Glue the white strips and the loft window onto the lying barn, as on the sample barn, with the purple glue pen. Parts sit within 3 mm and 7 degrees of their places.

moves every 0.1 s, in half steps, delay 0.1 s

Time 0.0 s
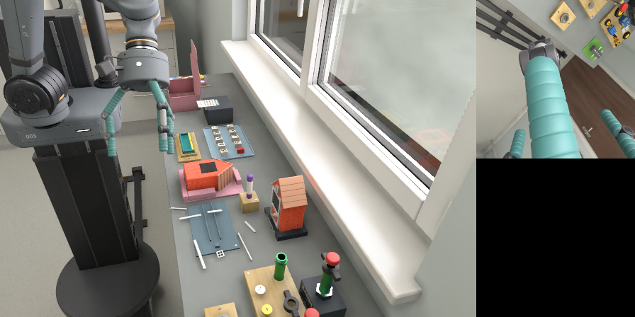C536 R456598391508580440599499512128e398513435

hold
R503500508502510491500
R508498521509524478500
R512496532514536467500
R514496539516544461500
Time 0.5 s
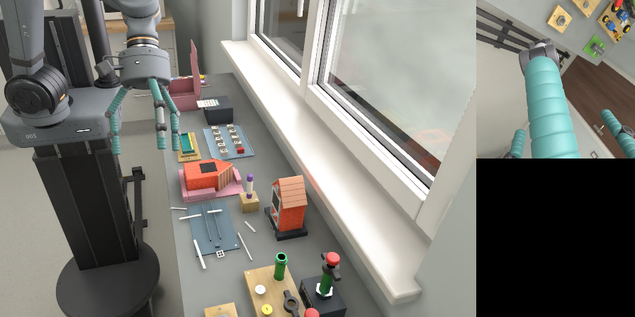C536 R458598394510581442599487499128e398513435

R515496543519548458500
R518496543520548459500
R518496543522550460500
R517496542522550463500
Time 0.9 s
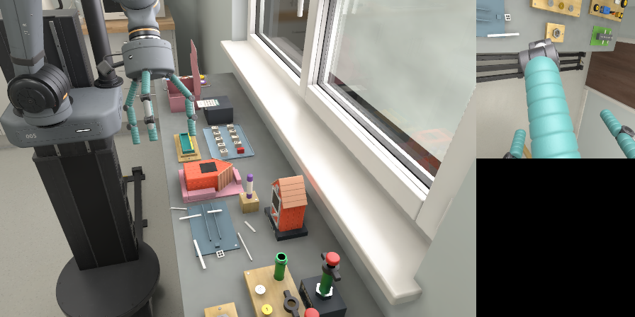C536 R461597403516585449583460460128e395513436

R517496542522550463500
R515496540523550465500
R514496542525550466500
R515496543525552466500
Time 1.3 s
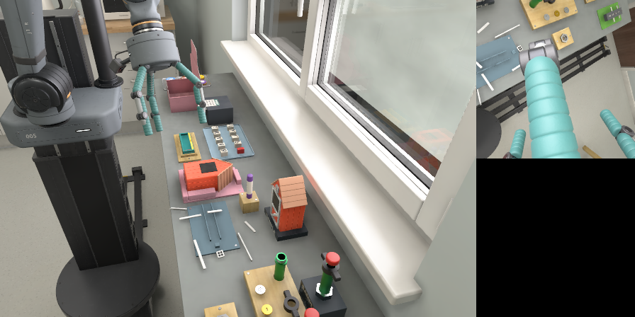C536 R465596412522587456548452427128e394513438

R517496542526552467500
R517496542528552469500
R517496542529552470500
R517494542528552471500
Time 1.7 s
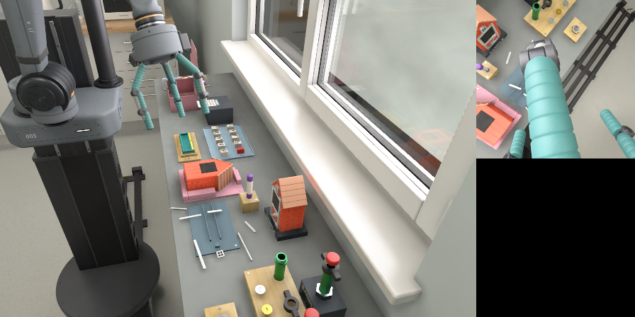C536 R468595421528589464501462407128e393512439

R515494543530552473500
R515496543531552474500
R515496540531554474500
R515496540533554475500
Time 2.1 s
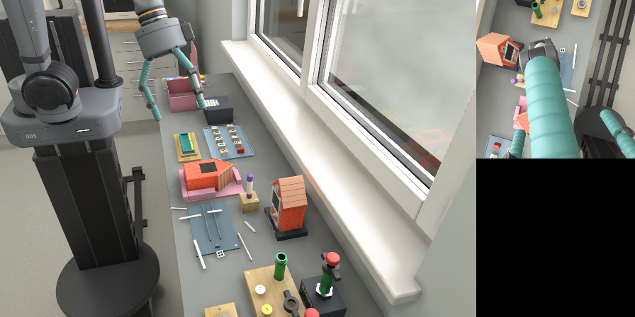C536 R472594431533590472458488410128e392512440

R517496542533552478500
R517494542534552480500
R517494542534554480500
R515494543536552481500
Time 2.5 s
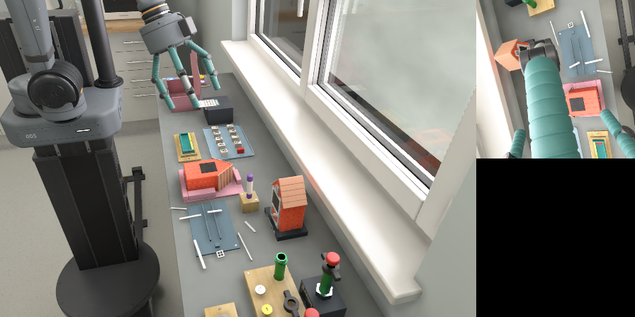C536 R476593440539590480425518436128e392512441

R515496543537552482500
R514496542537552482500
R517494542537552485500
R517494542539552486500
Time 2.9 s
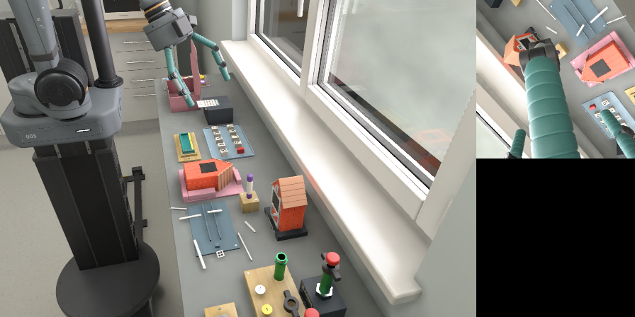C536 R479592449545589488412542479128e391512443

R516496539538548488500
R512496535533542489500
R507496522522528493500
R502498510510512498500
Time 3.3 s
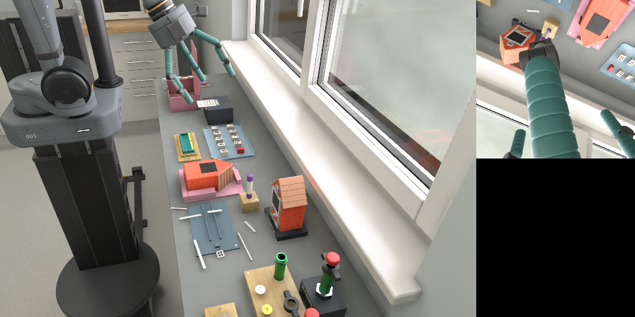C536 R483591457550587495416550522128e391513445

hold
hold
R501502499
R500510500e501508499
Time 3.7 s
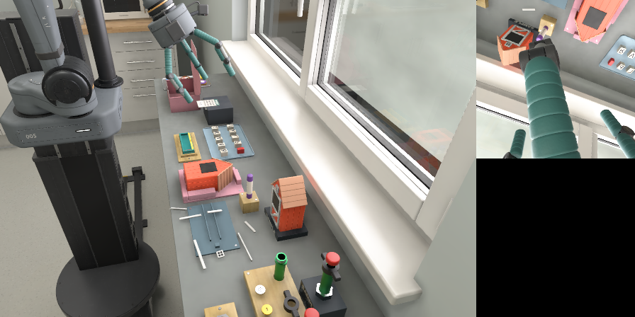C536 R483590458550587496417549525128e391513446

R500522500e500522497
R500534500e499536499
R500544500e500542500
R500554500e501542501
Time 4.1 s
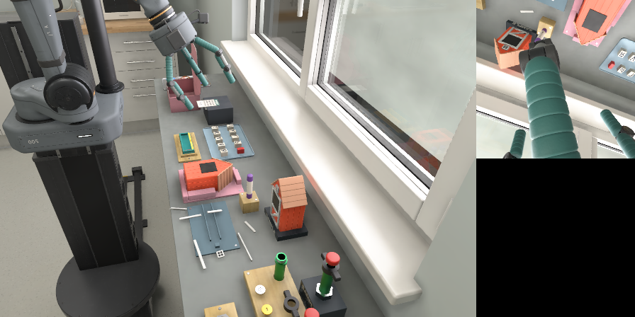C536 R483596458550587496417549525128e391517445

R500550500e501540501
R500540500e500540500
R500536500e499540499
R500540500e500540500
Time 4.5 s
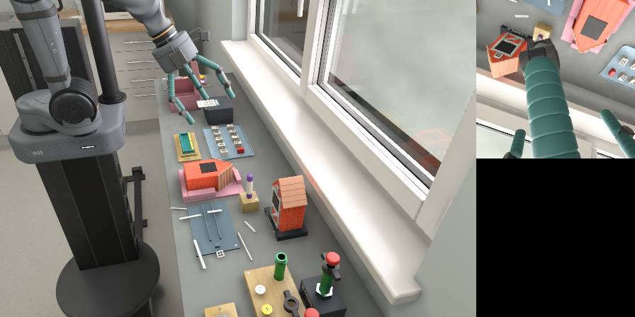C536 R483607458550587496417549525128e392526446

R500540500e500540500
R500538500e500540500
R500538500e500540500
R500538500e500540500
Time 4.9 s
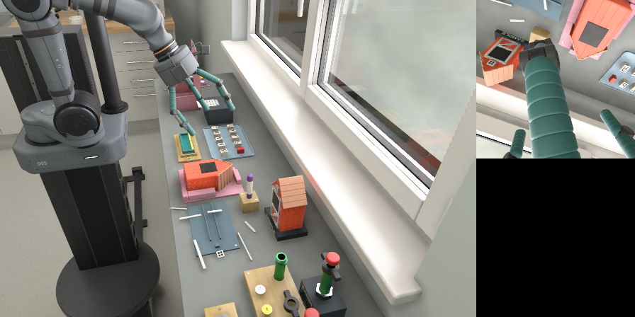C536 R483616458550587496417549525128e392535446

R500534500e499540499
R500524500e496538499
hold
hold
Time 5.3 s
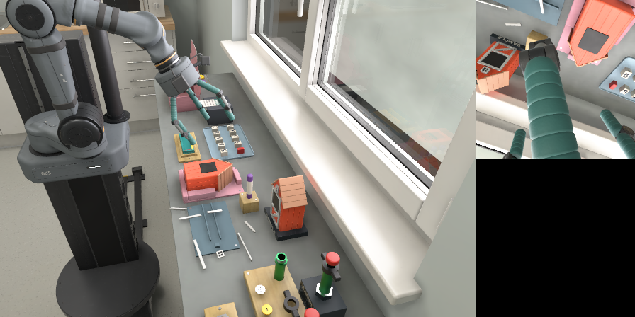C536 R483622458550587496417549525128e391544445

hold
hold
hold
R512510492500500506491
R526518486501500514478
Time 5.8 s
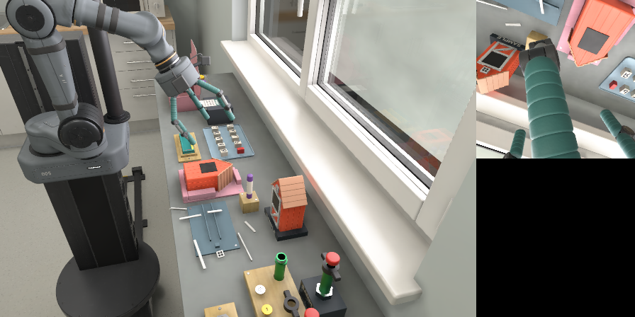C536 R483622458550587496417549525128e391544446

R536524481501500520500
R538528478501500520468
R540526476501500520500
R540524476501500520471
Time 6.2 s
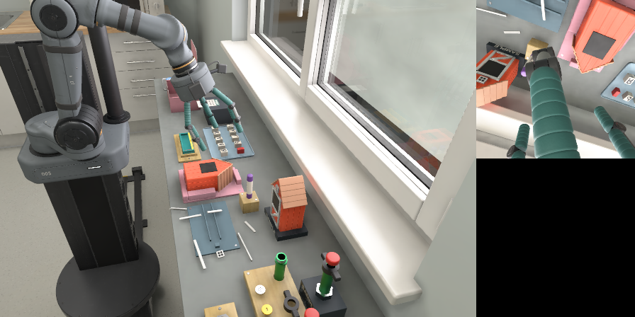C536 R490627454538593497411537525108e406545447

R540526476501500520500
R540526476501500520476
R538524478501500520500
R538526478501500520482
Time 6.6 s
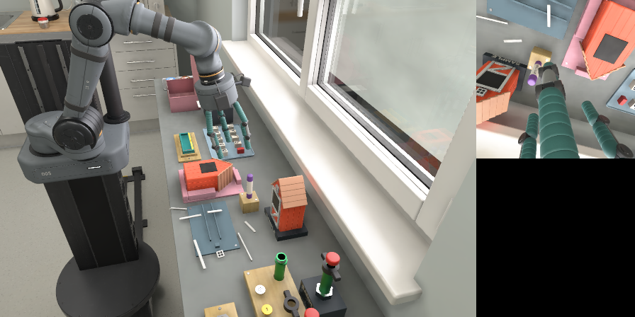C536 R498632449522598498406521526072e425550448

R540526479501500517500
R540526479501500517481
R533532481500500516500
R526538486501500511495
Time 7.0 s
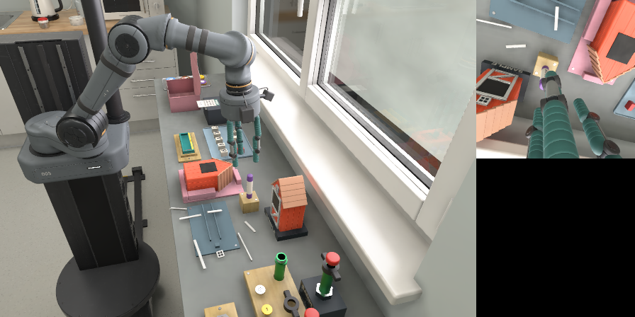C536 R507638444506600500404506526047e444560447

R515536492500500506500
R507530495
R501516499
R500504500
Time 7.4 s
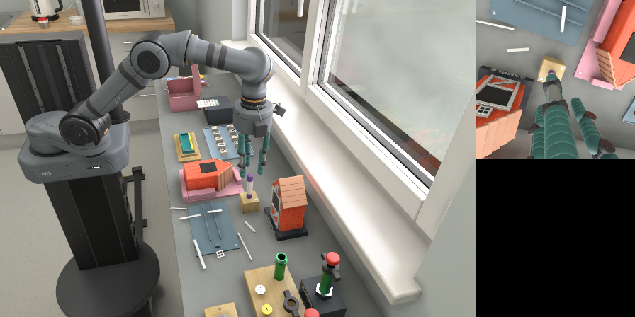C536 R510646441500600500403500526042e452567447

R500500500500500500500
hold
R500500500
R499502501
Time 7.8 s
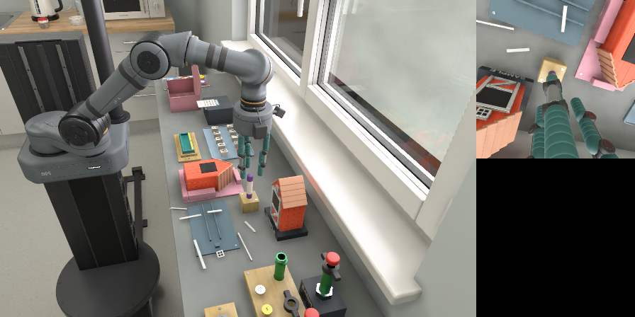C536 R510647441500600500403500526043e452567447

R499514499
R500528497500500500492
R500540497
R499544499501502499489
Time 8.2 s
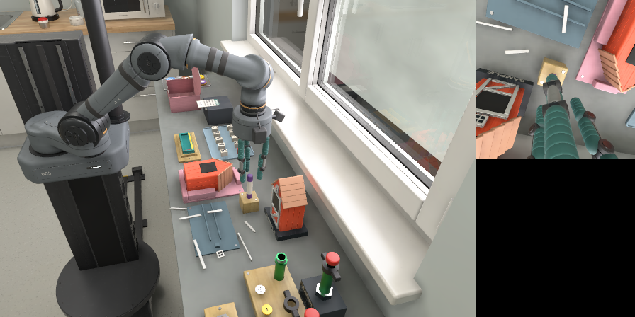C536 R510651441500600500403500526038e453568446

R499542499
R499534499500500500500
R500520500
hold
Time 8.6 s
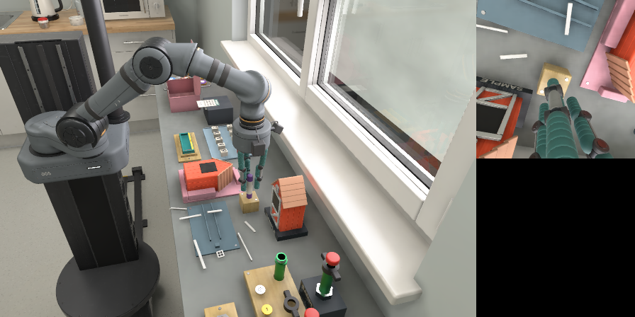C536 R510659441500600500404500526030e454570445

hold
R500498500500500500478
hold
hold
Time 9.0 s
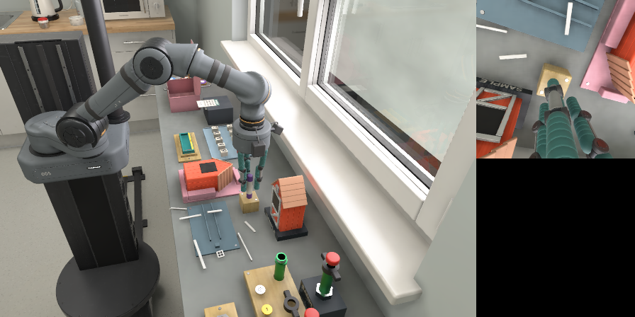C536 R510659441500600500404500526027e454570445

hold
hold
hold
hold
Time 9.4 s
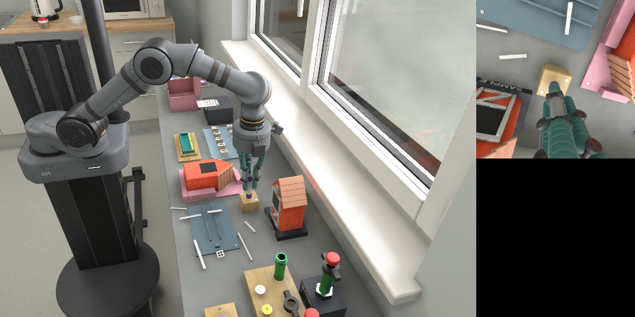C536 R510659441500600500404500526016e454570445

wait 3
R500498500
R500486500
R500470500
R500454500
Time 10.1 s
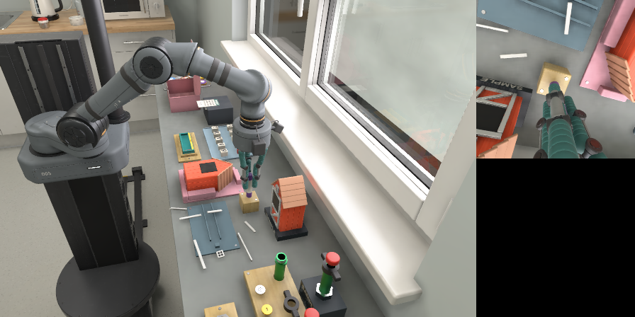C536 R510657441500600500404500526015e454570445

R499446501
R490448505500500497500
R479450511498500493500
R456460525495500488500
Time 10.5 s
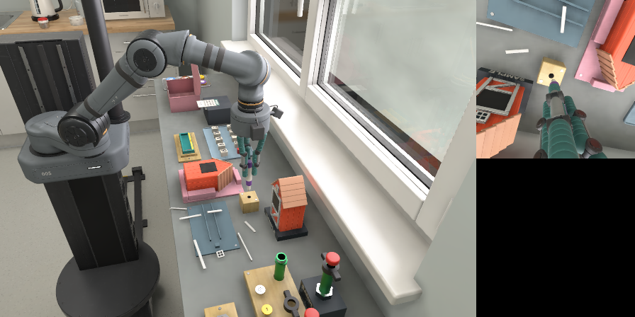C536 R509646442502600500404502526015e450566446

R434470538492500482500
R420476542490500478500
R415480545490500478500
R415490545490500478500
